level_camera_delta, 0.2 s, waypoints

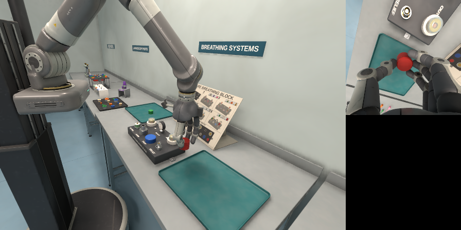R 60 347 563, 2 100 3, 48 -4 87, 37, tips 0 -28 175, 30 19 176, 0 33 179, -30 19 176. Base. Camera 487, 2 39 92, 100 -4 0

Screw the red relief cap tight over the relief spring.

R468497521500461500485t500511497i500500500m500484496r500500500 B500500500
